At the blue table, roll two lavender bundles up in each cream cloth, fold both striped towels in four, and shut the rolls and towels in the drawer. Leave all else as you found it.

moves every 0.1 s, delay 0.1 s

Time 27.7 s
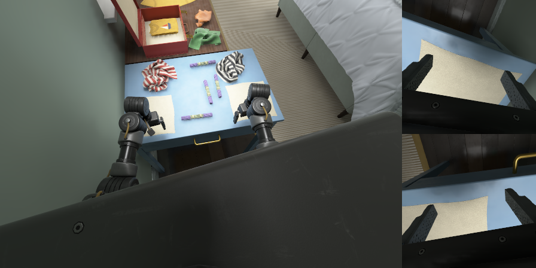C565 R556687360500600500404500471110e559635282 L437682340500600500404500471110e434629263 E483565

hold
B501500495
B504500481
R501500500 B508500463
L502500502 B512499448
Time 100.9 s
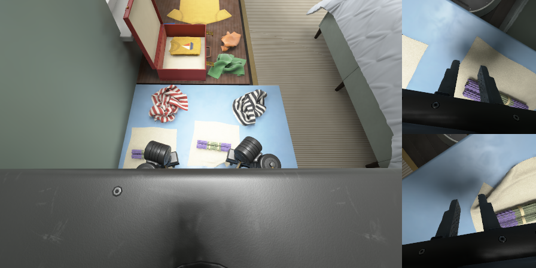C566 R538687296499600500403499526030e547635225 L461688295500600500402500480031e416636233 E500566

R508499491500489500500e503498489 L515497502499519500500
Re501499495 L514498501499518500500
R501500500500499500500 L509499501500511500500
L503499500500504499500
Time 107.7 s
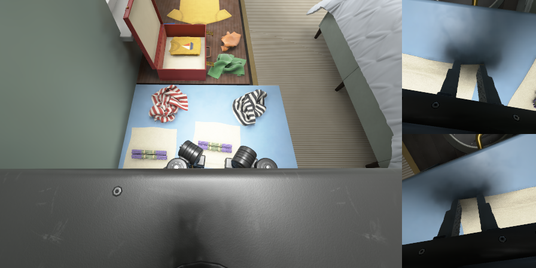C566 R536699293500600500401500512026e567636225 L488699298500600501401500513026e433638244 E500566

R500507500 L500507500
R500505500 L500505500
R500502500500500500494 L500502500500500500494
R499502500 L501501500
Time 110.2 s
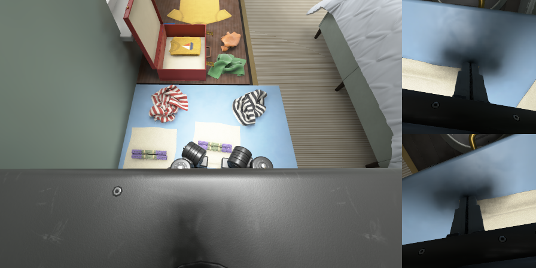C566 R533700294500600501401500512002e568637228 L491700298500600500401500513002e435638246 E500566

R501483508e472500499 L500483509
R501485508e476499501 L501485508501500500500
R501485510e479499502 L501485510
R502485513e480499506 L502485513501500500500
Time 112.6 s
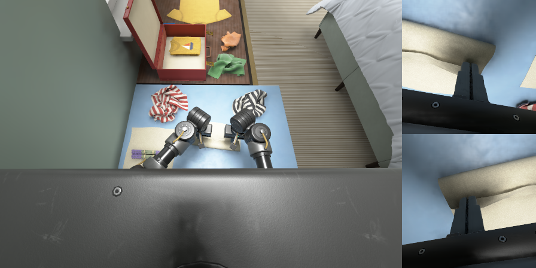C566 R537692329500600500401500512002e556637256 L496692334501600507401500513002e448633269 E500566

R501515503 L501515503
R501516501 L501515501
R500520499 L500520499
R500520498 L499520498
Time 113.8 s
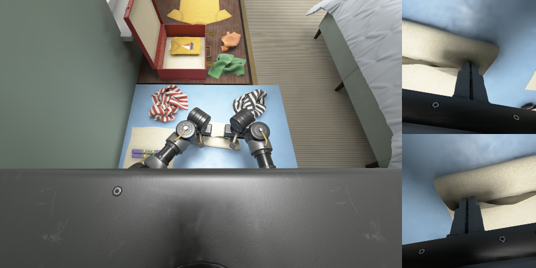C566 R537693330500600501401500512002e556637257 L495693335501600507401500513002e448632269 E500566

hold
R500498498
hold
hold
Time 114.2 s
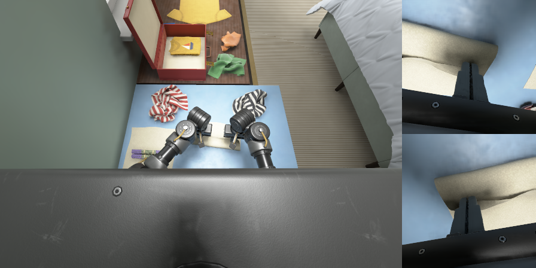C566 R538693330500600501401500512002e556637257 L496693336501600507401500513002e448632270 E500566

hold
hold
hold
hold
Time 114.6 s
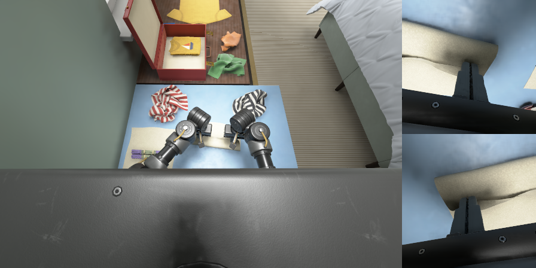C566 R538693330500600501401500512002e556637257 L496693335501600507401500513002e448632270 E500566

hold
Le497499504
hold
R500500500 L499500501
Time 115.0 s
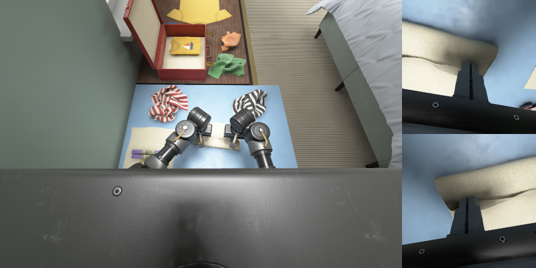C566 R538693330500600501401500512002e556637257 L496693335501600507401500513002e448632270 E500566

R500498503 L500498503e500498506
R501496507 L501496507
R502497512 L502497512
R502500515 L502500515
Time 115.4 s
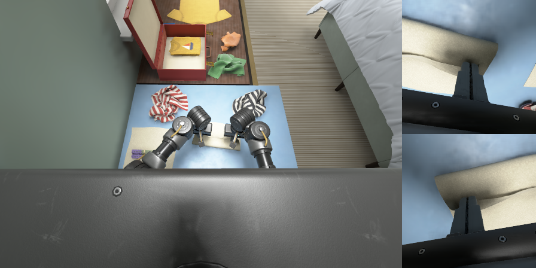C566 R538693331500600501401500512002e556636258 L496692337501600508401500513002e447632273 E500566

R501502513 L502502514
R501503511 L501503510e501495514
R501503508 L501504508
R501504508 L500504508
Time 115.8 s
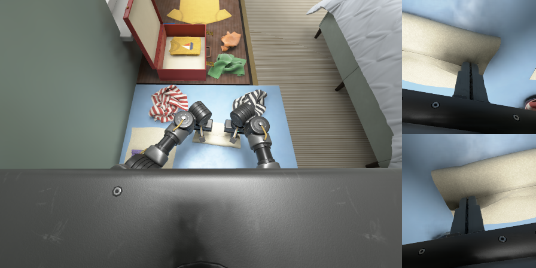C566 R538693336500600500401500512002e556635263 L497693342501600507401500513002e449629278 E500566

R501505506 L501505506
R501507503 L500506503
R500505500 L500505500
hold
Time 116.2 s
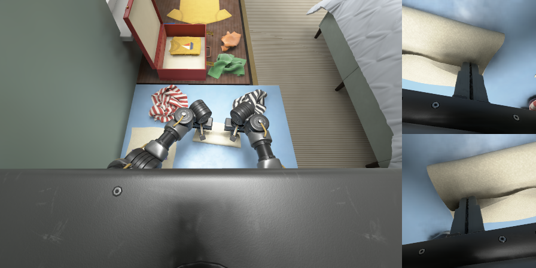C566 R539695339500600500401500512002e558635266 L497695344501600507401500513002e449628281 E500566

hold
R500500500
hold
hold
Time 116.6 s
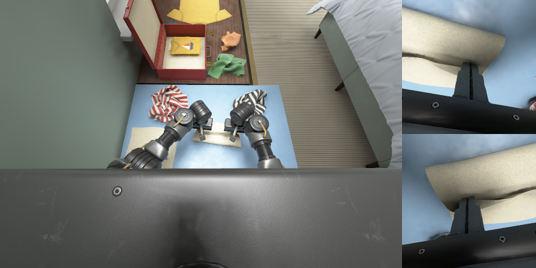C566 R539695339500600501401500512002e558635266 L497695344501600507401500513002e449628281 E500566

R500496500 L500497500
R500492499 L500494499
R499494497 L500495497
R499499495 L499499495
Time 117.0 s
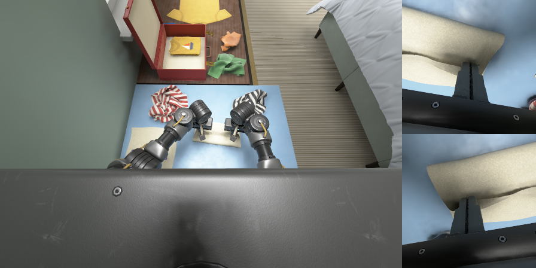C566 R539694339500600501401500512002e557635265 L497694344501600507401500513002e449628280 E500566

R499502493 L499502494
R499502493 L499502493
R499501491 L499501491
R499500490 L499501489
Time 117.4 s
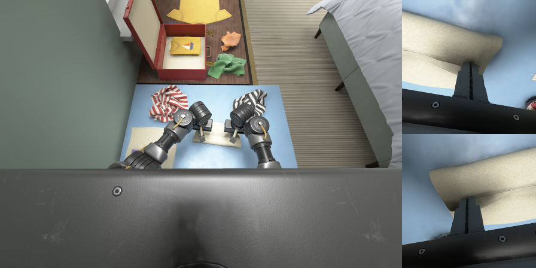C566 R538694336500600501401500512002e557636262 L496694342501600507401500513002e448629278 E500566

R499500488 L498501488
R498501488 L498501488
R498501489 L498501488
R499501490 L499501489
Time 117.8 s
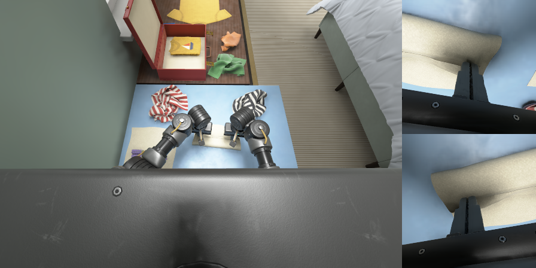C566 R538694332500600501401500512002e557636259 L496694338501600507401500513002e447631275 E500566

R500500493 L499501494
hold
hold
hold
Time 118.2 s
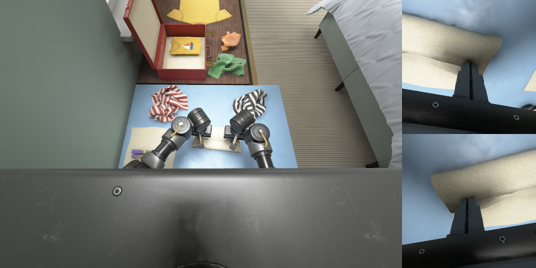C566 R538694329500600501401500512002e557637256 L496694335501600507401500513002e446632272 E500566

L500501499
hold
R499501499 L500502498
R499502497 L499502497
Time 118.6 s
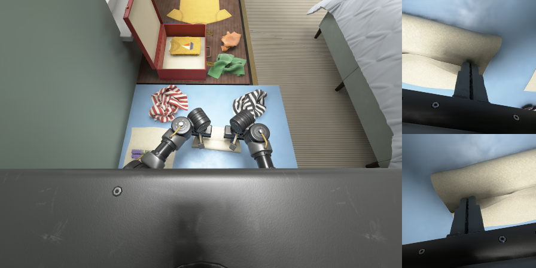C566 R538694329500600501401500512002e557637256 L496694335501600507401500513002e446632272 E500566

R500502496 L499502496
R499502495 L499503495
R499502495 L499503495
R499502495 L499503495
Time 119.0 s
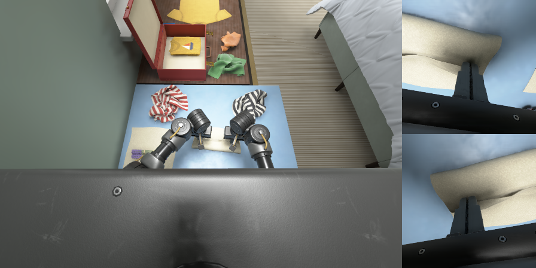C566 R537694328500600501401500512002e557637255 L495694334501600507401500513002e446632271 E500566

R500502495 L499503494
R499502493 L499503493
R499502492 L499503492
R499502492 L499503492
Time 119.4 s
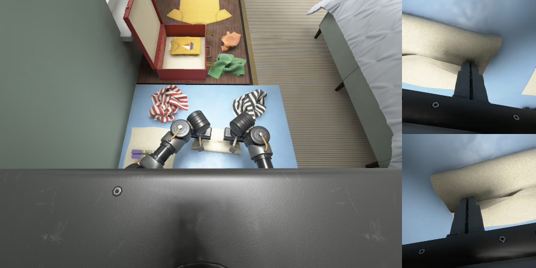C566 R537694326500600501401500512002e557637252 L495694331501600508401500513002e445633269 E500566

R499502493 L499503492
R499502493 L499503493
hold
hold
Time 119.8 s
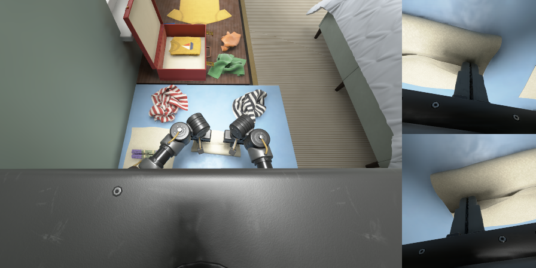C566 R537694324500600501401500512002e557637251 L495694329501600508401500513002e444634267 E500566

hold
R496502501 L495503500
R492502503499498500500 L491503500499498500500
R489502505 L488503501
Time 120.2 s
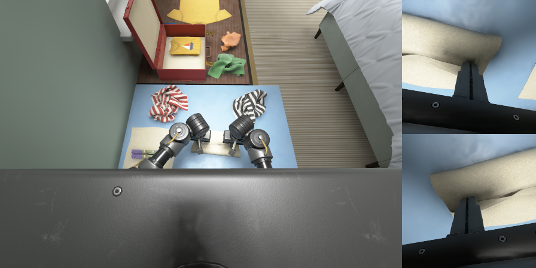C566 R536694323500600501401500512002e557637251 L494694329501600507401500513002e444634267 E500566

R489502506500497500500 L488503502500497500500
R489502507 L488502503
R489502506500498500500 L488502503500497501500
R489501506500498501500 L488502503500497501500
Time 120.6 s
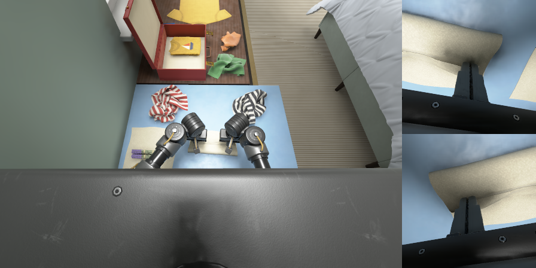C566 R532694326501600500400501509002e556637254 L490694329501600507400500509002e442635265 E500566

R489501506500497501500 L489501502
R489500506500497500500 L490500502500498500500
R489500505500497500500 L490500502500497500500
R490499506 L490500502500497500500
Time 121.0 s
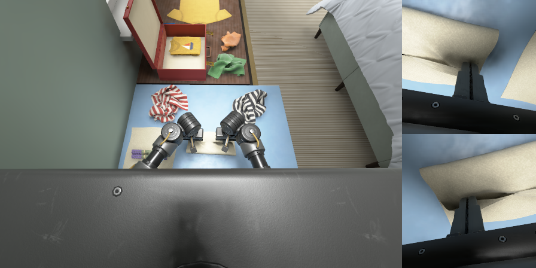C566 R527695328500600500400500505002e555636257 L485695330500600507400500505002e441635264 E500566

R490500506500498500500 L489500502500498500500
R490500506500497500500 L489500502500498500500
R490500505 L490500502500498500500
R494499503 L494500501
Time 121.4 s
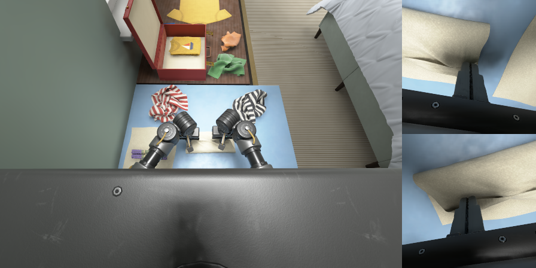C566 R523695330500600500400500501002e554636261 L480695331500600507400500502002e439635263 E500566

hold
R500500500500499500500
hold
hold
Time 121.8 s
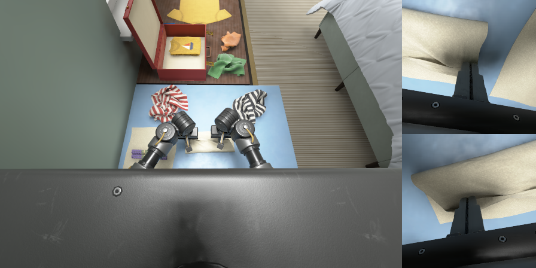C566 R522695331500600500400500500002e553635262 L480695331500600507400500501002e439635263 E500566

R503490499503498500500 L503489497499497500500
R507480498506497500500 L506478493499496500500
R508476492 L509474488499497500500
R508478486502499500500 L508477483
